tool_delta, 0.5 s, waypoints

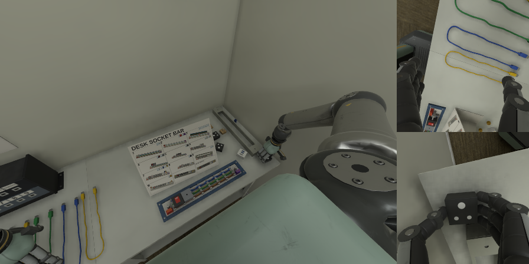R 415 811 485, 0 100 -1, -93 0 -37, 44, tips 0 -32 145, 23 30 147, 0 30 147, -23 30 147. L -504 629 32, 1 100 0, -71 1 70, 126, tips 0 76 145, 23 -74 147, 0 -74 147, -23 -74 147. Base. Head -30 50. Camera 839, 0 77 64, 100 0 0

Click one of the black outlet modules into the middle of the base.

R501505443500500499484t500528491i500484496m500485496r500486496 L500500500500500500500i500500500m500500500r500500500 B500500500
